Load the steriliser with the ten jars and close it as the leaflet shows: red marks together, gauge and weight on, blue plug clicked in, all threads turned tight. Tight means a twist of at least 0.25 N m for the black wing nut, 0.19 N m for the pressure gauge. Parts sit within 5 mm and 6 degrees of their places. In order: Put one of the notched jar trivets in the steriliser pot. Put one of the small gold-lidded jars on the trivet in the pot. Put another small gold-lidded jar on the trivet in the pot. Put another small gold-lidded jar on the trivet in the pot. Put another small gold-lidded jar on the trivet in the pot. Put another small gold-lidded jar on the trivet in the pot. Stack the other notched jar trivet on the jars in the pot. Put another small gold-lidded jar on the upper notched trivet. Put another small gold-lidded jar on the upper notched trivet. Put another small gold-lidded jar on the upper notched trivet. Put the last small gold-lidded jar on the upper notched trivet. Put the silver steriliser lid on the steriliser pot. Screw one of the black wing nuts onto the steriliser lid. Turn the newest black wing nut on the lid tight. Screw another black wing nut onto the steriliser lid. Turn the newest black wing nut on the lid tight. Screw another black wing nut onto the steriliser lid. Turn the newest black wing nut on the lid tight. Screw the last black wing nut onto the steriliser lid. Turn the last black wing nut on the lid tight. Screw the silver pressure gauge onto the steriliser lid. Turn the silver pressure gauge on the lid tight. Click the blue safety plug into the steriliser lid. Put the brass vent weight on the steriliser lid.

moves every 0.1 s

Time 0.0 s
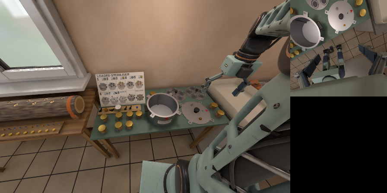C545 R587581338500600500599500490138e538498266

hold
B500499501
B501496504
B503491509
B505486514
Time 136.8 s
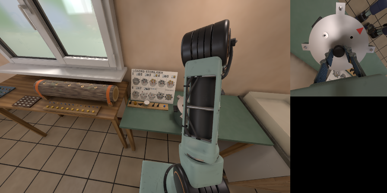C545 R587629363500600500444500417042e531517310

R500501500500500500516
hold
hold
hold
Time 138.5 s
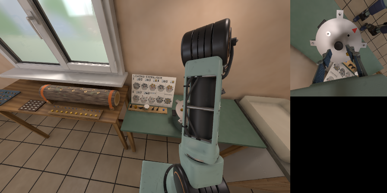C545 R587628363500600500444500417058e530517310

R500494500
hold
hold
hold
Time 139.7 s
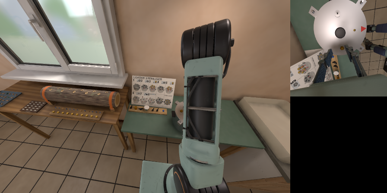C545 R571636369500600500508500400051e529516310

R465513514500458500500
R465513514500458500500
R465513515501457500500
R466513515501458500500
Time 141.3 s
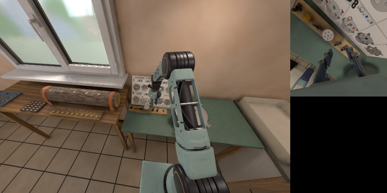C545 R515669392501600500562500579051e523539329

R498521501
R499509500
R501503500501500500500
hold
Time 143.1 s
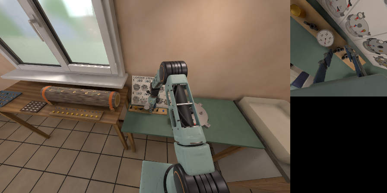C545 R514684392501600500559500581051e522548334

hold
hold
hold
hold
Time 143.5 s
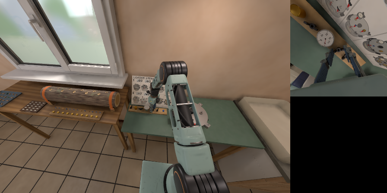C545 R514684392501600500559500581040e522548334

hold
hold
hold
R500488500
R501475499
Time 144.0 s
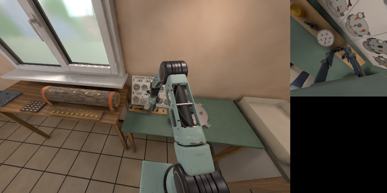C545 R514682392501600500559500581040e522547333

R505463494500499500500
R510456488500498500500
R518456480499496500500
R525463472499494500500
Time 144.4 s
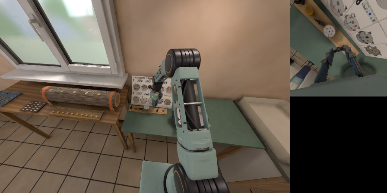C545 R519664387501600501556499583040e526532325

R530472467499493500500
R533478464499492500500
R534481462499492500500
R534482462499492500500
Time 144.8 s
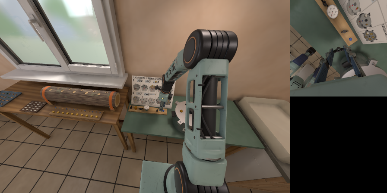C545 R532653372500600501546499589040e535518312

R534482462499492500500
R535482461498492499500
R535482461499492499500
R534483463499492500500
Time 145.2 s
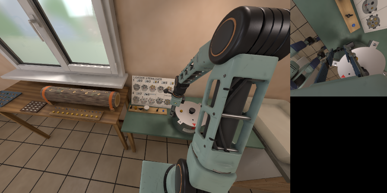C545 R548645355500600501535499594040e542509297

R533486464499492500500
R529492468499493500500
R518503479499496500500
R507511492
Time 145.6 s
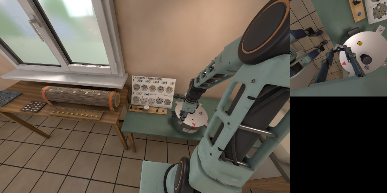C545 R559642342499600501526500597040e546504287

R502510499499499499500
hold
hold
hold
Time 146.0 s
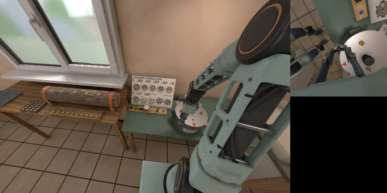C545 R560644341500600500525500597040e547505289

hold
hold
hold
R500504501
R500508501
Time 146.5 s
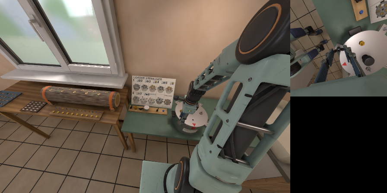C545 R560645342500600500525500597040e547505289

R500508500
R500506500
R500503500
hold
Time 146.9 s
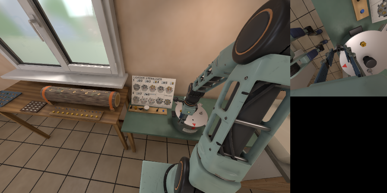C545 R560648341500600499525500597040e548507291

hold
R500502500
R500504500500504500500
R500503500500524500500
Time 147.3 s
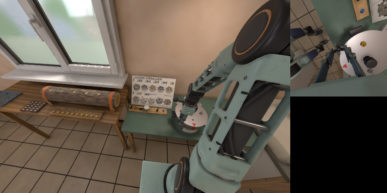C545 R560648341500600500527500596040e548507292

R499502500500545500500e486500506
R499502500500553500500
R499502500500555500500
R500502501500556500500
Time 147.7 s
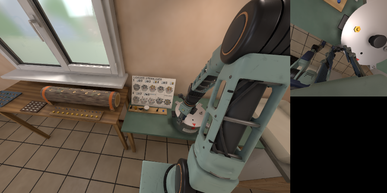C545 R560648342500600500585500553040e542507294

R499502501500556500500
R499501500500556500500
R499501500500556500500
R499501500500556500500
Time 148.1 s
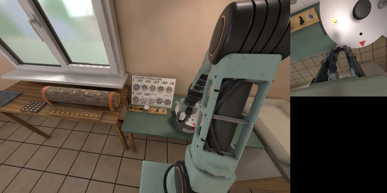C545 R560648342500600500596500472040e536507296

R499501500500556500500
R499501500500556500500
R499501500500555500500
R499501500500555500500
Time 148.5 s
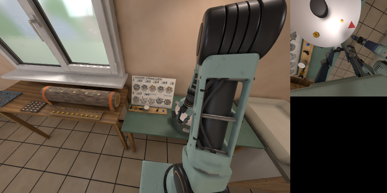C545 R560648342500600500543500410040e530508298

R499501500500556501500
R499501500500555501500
R499501500500555500500e480507507
R499501500500555500500
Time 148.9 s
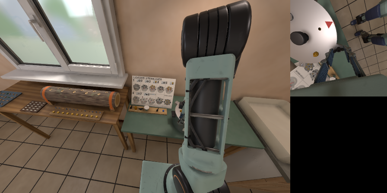C545 R560648342500600500461500408040e523510300

R499501500500555500500
R499501500500555500500
R499501500500555500500
R499501500500555501500
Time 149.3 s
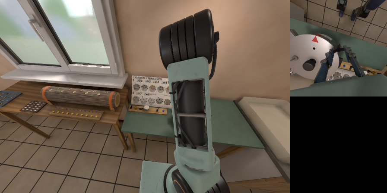C545 R560648341500600500405500468040e514513303

R499501500500555501500
R499501500500555501500
R499501500500550501500
R499501500500532501500e485511507
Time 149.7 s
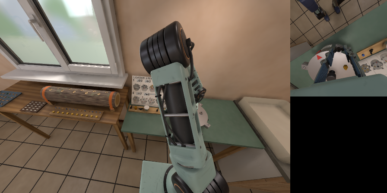C545 R560648341500600500411500546040e506518306

R499501500500511501500
hold
R499501500500500501500
hold
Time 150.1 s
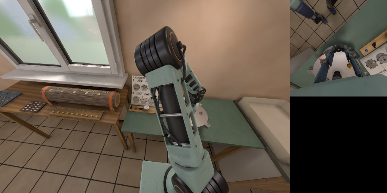C545 R560648342500600500417500555040e503520307

R499501500500499501510
hold
hold
hold
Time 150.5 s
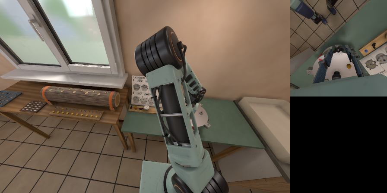C545 R560648342500600500416500555050e504520307

R500500500500496500500
R500500500500475500500
R500500500500453500500
R501499500500444500500
